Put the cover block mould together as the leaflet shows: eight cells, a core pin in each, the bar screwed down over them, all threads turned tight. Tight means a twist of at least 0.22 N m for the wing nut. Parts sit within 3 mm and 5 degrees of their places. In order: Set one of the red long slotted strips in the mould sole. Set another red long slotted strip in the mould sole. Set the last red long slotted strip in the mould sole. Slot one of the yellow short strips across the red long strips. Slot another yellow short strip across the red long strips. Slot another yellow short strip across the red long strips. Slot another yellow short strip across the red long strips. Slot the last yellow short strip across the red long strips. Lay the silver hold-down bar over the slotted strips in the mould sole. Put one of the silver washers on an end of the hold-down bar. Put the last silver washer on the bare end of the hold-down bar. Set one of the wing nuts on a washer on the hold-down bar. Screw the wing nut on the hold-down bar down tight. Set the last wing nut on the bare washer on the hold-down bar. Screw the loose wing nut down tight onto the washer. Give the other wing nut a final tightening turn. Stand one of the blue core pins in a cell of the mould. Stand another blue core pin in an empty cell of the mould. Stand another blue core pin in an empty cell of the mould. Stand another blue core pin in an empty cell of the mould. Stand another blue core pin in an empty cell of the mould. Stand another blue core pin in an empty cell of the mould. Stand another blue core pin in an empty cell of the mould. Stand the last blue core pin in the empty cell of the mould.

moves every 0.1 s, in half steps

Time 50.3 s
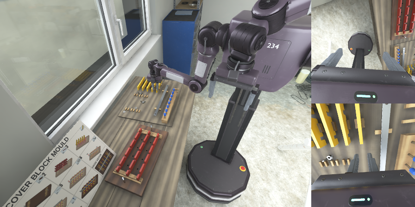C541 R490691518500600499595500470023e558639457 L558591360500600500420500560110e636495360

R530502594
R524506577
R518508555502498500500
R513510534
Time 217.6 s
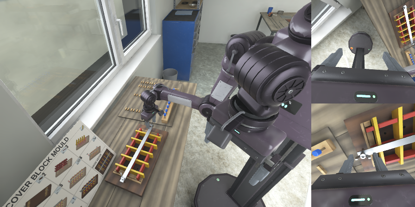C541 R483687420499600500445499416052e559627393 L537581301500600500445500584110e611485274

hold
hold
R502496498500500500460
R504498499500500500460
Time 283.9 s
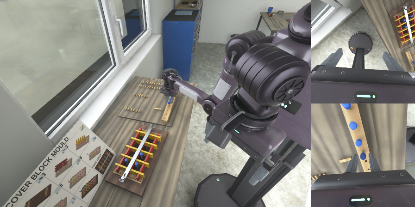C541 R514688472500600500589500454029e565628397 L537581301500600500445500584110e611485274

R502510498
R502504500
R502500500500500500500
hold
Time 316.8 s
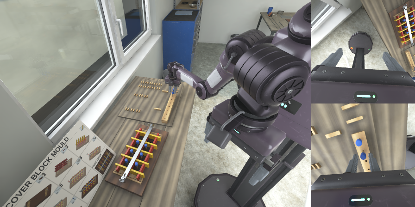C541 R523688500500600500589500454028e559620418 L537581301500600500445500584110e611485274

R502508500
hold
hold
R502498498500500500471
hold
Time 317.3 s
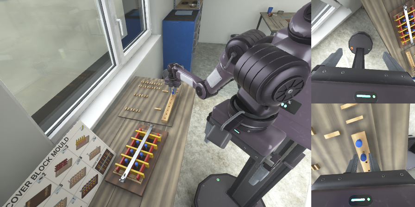C541 R523690500500600500589500454028e559620418 L537581301500600500445500584110e611485274

hold
hold
hold
hold
R504496499
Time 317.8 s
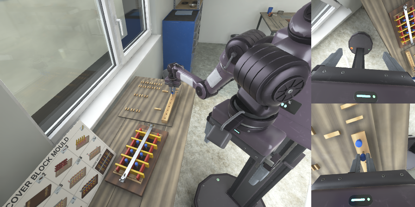C541 R523690500500600500589500454014e559620418 L537581301500600500445500584110e611485274

R504488499
R502476498
R502462498
R501452494
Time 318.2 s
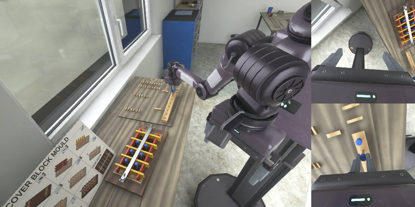C541 R523685500500600500589500454014e560620417 L537581301500600500445500584110e611485274

R498452463
R495460428
R493474404
R490484393
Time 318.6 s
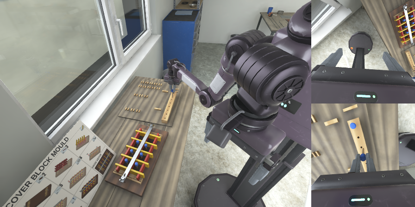C541 R522677487500600501589501454014e563625406 L537581301500600500445500584110e611485274

R489490391
R486492393
R482492396
R476492397
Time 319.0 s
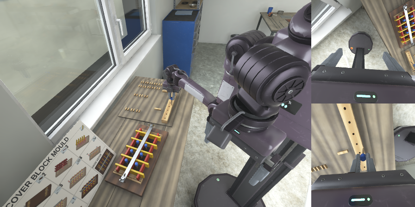C541 R518675463500600501589501454014e571629390 L537581301500600500445500584110e611485274

R467492398
R463490399
R457490402
R450492405
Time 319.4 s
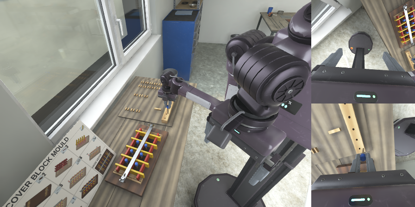C541 R509673441500600501589501454014e579629384 L537581301500600500445500584110e611485274

R448492409e506500499
R445490410
R445490410
R445490410500500502500
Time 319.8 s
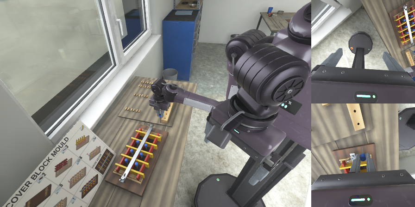C541 R497671421500600501589500454014e580629386 L537581301500600500445500584110e611485274

R444494408
R447504413
R457526428
R468546446
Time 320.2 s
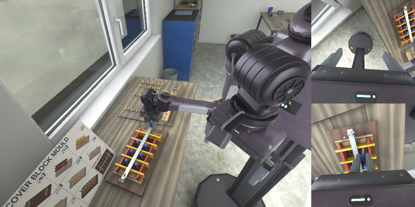C541 R485673402500600501589501454014e574629388 L537581301500600500445500584110e611485274

R483548469
R494540487
R501530494
R502520498
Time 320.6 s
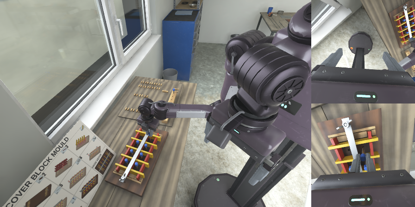C541 R482683397500600500589501454014e572629386 L537581301500600500445500584110e611485274

R502510500
R502506500
R502502500
R502500500
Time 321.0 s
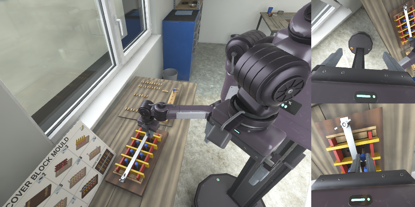C541 R482685398499600500589501454014e572629386 L537581301500600500445500584110e611485274

hold
hold
R502500498
R502502498500500498500
R502504498
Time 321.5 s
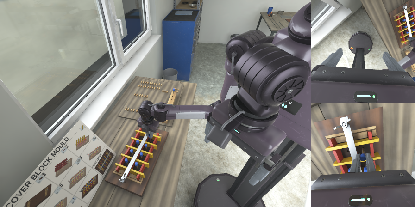C541 R482686397500600501589500454014e572629386 L537581301500600500445500584110e611485274

R502506498
R502506498
R502504500
R502502500
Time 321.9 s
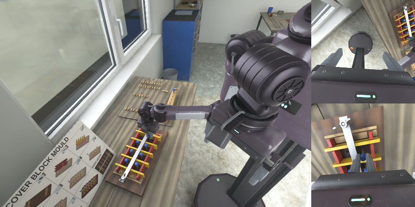C541 R482687397500600500589500454014e572629386 L537581301500600500445500584110e611485274

hold
hold
R504504501
R504508501
R502508498
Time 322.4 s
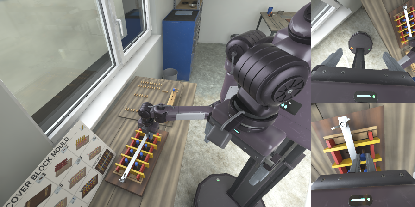C541 R482689397500600500589500454014e572629386 L537581301500600500445500584110e611485274

R502504498500500500510
R502500500500500500504
hold
hold
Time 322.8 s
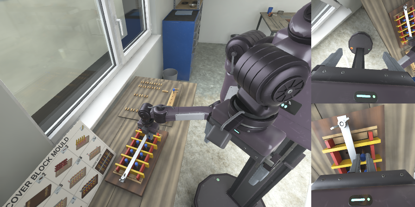C541 R482690397501600500589500454014e571629385 L537581301500600500445500584110e611485274

R502498500500500502512
hold
hold
R504498499
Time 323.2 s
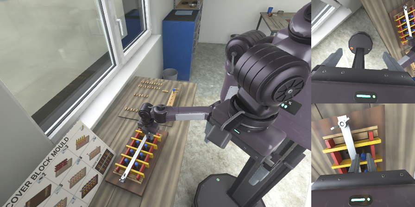C541 R482690397500600500589500454018e572629385 L537581301500600500445500584110e611485274

hold
hold
R502496500
R502486500
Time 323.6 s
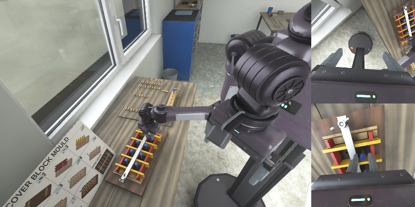C541 R482689397500600500589500454026e572629385 L537581301500600500445500584110e611485274

R500474498500498500516
R495468495500490500500
R487468494500478500500
R479478491500470500500
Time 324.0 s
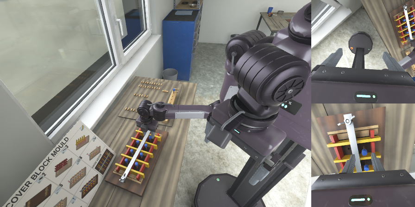C541 R480683397500600500592500461042e570629386 L537581301500600500445500584110e611485274

R476490488500464500500
R474494488500462500500
R474496488500464500500
R476496486500464500500
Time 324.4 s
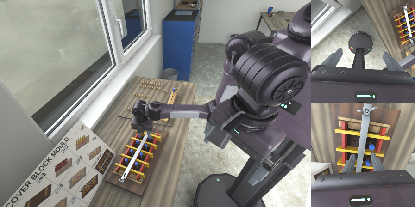C541 R474682394500600500599500488042e565628386 L537581301500600500445500584110e611485274

R476496488500462500500
R476496488500462500500
R476496488498464500500
R475498490498466502500
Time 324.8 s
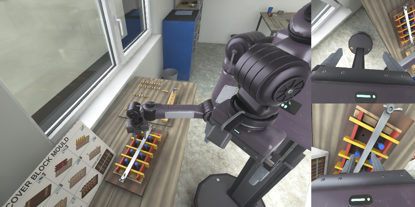C541 R468682391501600500599499517042e558627386 L537581301500600500445500584110e611485274

R477500490500468502500
R483504491500474500500
R491508494500482500500
R496510497500490500500
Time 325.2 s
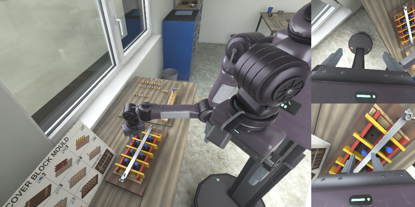C541 R464683390501600500593500536042e554626386 L537581301500600500445500584110e611485274

R498510498
R500506498500498502500
R502502498
hold
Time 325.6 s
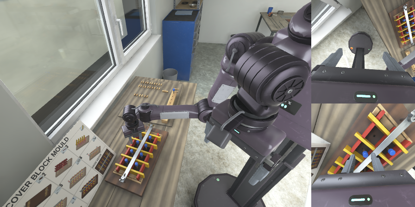C541 R463685389500600500592500539042e554626386 L537581301500600500445500584110e611485274

hold
hold
R504514501
R504526501
R502522500
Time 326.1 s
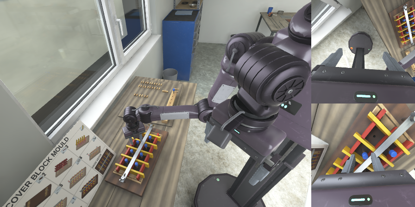C541 R463689390500600500592500538042e554626386 L537581301500600500445500584110e611485274

R500510498
hold
hold
R504498501500500500460
R504498501500500500460
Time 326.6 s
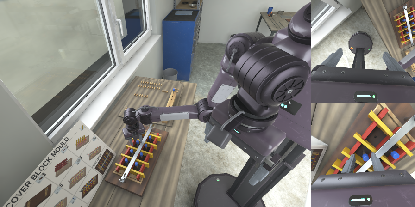C541 R463690389500600500592500538042e554626386 L537581301500600500445500584110e611485274

R504498499500500500460
R502498498
hold
R502496500500500500468
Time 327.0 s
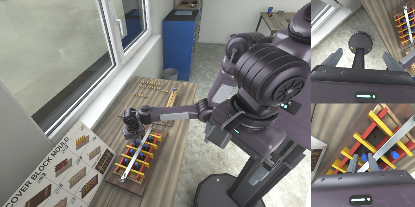C541 R463690389500600500592500538018e553626386 L537581301500600500445500584110e611485274

hold
hold
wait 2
R502496498502500500510
R502496498502500500504
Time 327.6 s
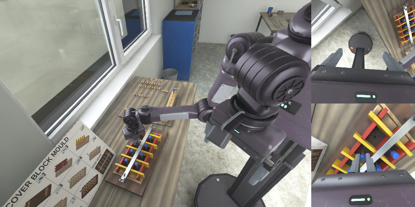C541 R463690389500600500592500538014e553626387 L537581301500600500445500584110e611485274

R502496500500500500500
hold
R504498499500500500506
hold
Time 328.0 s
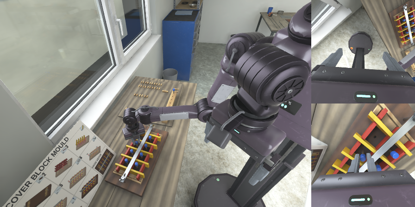C541 R463690389501600500592499538018e553626387 L537581301500600500445500584110e611485274

hold
hold
R502496500
R502484500
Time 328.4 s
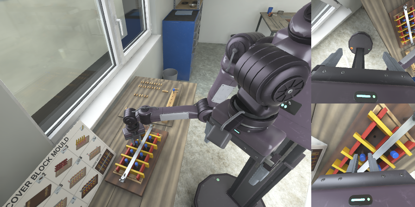C541 R463690389501600500592499538026e553626387 L537581301500600500445500584110e611485274

R502472500
R504474499
R504484499
R502492500
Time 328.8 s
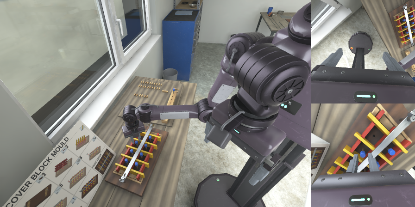C541 R463685389500600500592499538026e554626386 L537581301500600500445500584110e611485274

hold
hold
hold
hold
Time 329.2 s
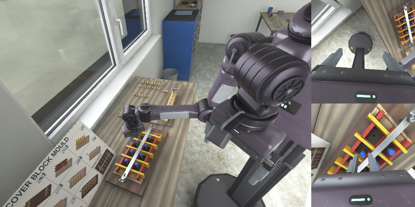C541 R463685390501600500592499538026e554626386 L537581301500600500445500584110e611485274

hold
hold
hold
hold
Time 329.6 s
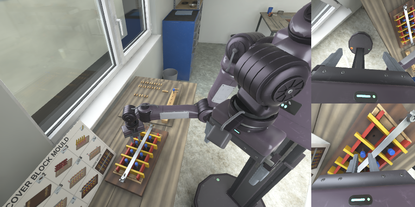C541 R463685390501600500592499538026e554626386 L537581301500600500445500584110e611485274

R510486512500502500503
R520478527500506500500
R530480551500510502500
R541486571500512502500
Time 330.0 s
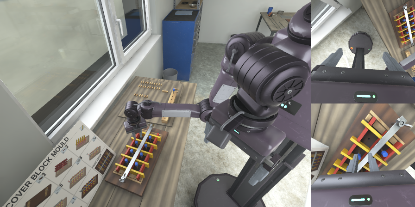C541 R466682396500600500594500534026e557627387 L537581301500600500445500584110e611485274

R547494586500514500500
R551498591500514500500
R551498591500514500500
R551498589500516500500
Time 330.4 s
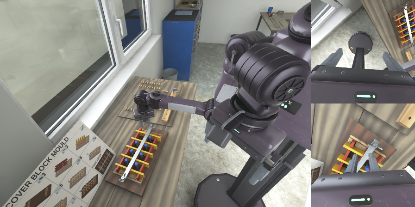C541 R477681416500600500597500524029e563628388 L537581301500600500445500584110e611485274

R551498591500516500500
R550498593502516500500
R551498591502516498500
R552498591500516498500
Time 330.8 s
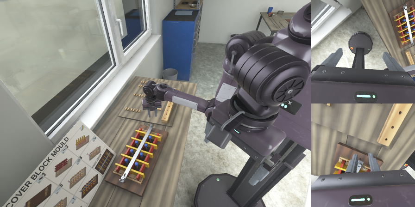C541 R487681436500600500599500512029e565628389 L537581301500600500445500584110e611485274

R552498593500514500500
R551500591500514500500
R551498591502516500500
R551498591502516500500
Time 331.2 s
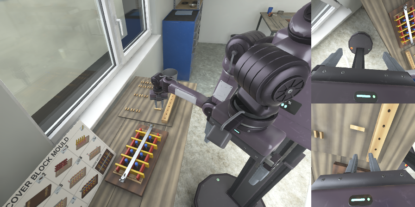C541 R498682457500600500600500500029e564628394 L537581301500600500445500584110e611485274

R551498591500516500500
R551498591500516500500
R552498593502514500500
R552498591502514500500
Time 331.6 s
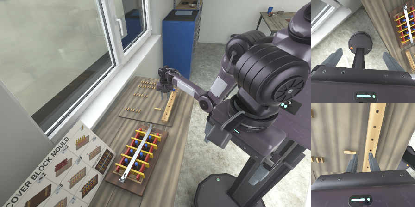C541 R509682477500600499599500488029e561626403 L537581301500600500445500584110e611485274

R551498591500516500500
R551498591500516500500
R549498587502514500500e501470569
R546500578502514500500e504468565
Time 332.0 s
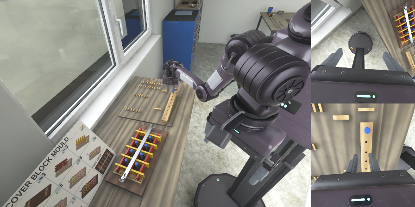C541 R520682497500600499597500477029e560620417 L537581301500600500445500584110e611485274

R537504562500512500500
R525506544500508500500
R518506527502504500500
R512508516502502500500
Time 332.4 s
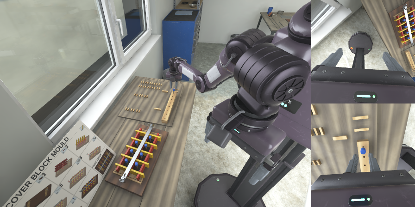C541 R525684508499600499596500471029e560615426 L537581301500600500445500584110e611485274

R507508509
R506506503
R504502501
R502500500
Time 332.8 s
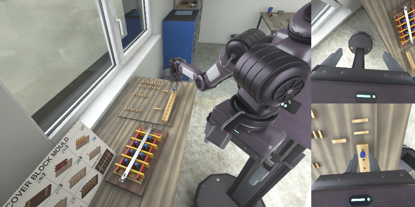C541 R526685510500600499595500470029e560614427 L537581301500600500445500584110e611485274

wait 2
R502498498
hold
R502500498
R502510498500502500500
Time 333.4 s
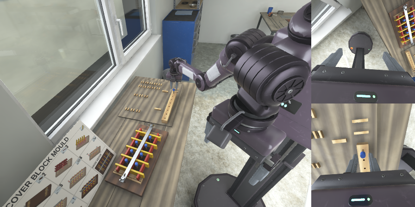C541 R526686510500600500595500470029e560614427 L537581301500600500445500584110e611485274

R502520498
R502518498
R502508500502500500500
R502502498
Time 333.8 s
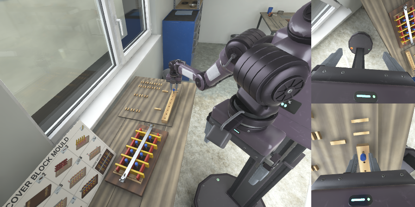C541 R526689510500600500595500469029e560613428 L537581301500600500445500584110e611485274

hold
hold
R502498500500500502471
hold
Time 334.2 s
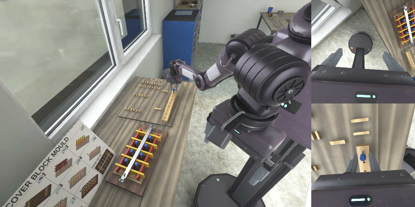C541 R526690510499600500595501469029e560614428 L537581301500600500445500584110e611485274

R502498500500500500500
hold
hold
hold
R504496499
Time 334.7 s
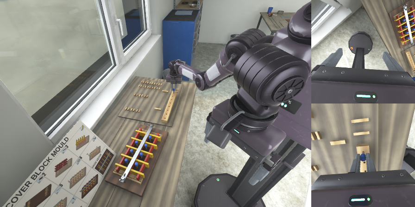C541 R526690510500600500595500469014e560613428 L537581301500600500445500584110e611485274

R504488499
R502476498
R502462498
R499452492
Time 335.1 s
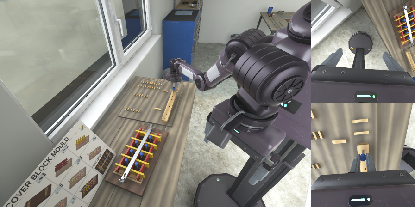C541 R526685510500600500595501469014e560614427 L537581301500600500445500584110e611485274

R485452465
R469458437
R456468416
R450478405
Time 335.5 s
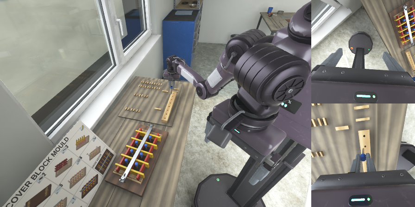C541 R520676498500600501595501469014e560621416 L537581301500600500445500584110e611485274

R450484403
R450486405
R450486405
R452486405
